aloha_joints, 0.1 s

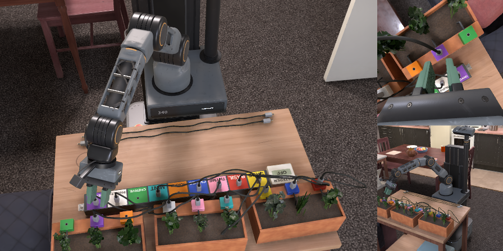R joints 21 34 68 -2 46 0, 656 -239 916, 49 -21 -85, -36 -93 3, 24. Torso joints 307. Base. Camera 1196 -68 1886, -61 7 -79, 11 99 0
[0.375, 0.594, 1.188, -0.029, 0.797, -0.005, 0.26, 0.307, 0.000, 0.000, 0.000]

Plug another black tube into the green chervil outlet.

[0.368, 0.538, 1.168, -0.062, 0.928, -0.095, 0.26, 0.307, 0.000, 0.000, 0.000]
